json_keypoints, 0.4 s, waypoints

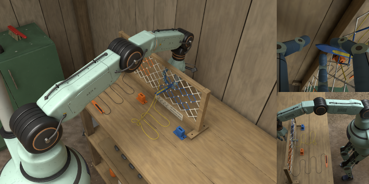R 651 89 922, -14 1 -99, -99 5 14, 41, tips 0 -36 147, 21 12 147, -21 12 147. Base. Camera -51 -576 1742, 44 59 -68, 80 -60 -1
{"arm": {"points": [668.4, 88.0, 1040.4, 681.2, 87.7, 917.3, 621.2, 91.0, 926.0], "thumb": [0.0, -36.0, 146.6], "index": [21.3, 12.2, 146.7], "middle": [-21.2, 12.3, 146.5]}, "base": [0.0, 0.0, 0.000]}

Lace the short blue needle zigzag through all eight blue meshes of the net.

{"arm": {"points": [668.3, 88.1, 1036.2, 681.2, 87.8, 913.1, 621.7, 91.3, 921.6], "thumb": [0.0, -36.0, 146.7], "index": [19.2, 11.2, 147.2], "middle": [-19.2, 11.2, 147.0]}, "base": [0.0, 0.1, 0.000]}
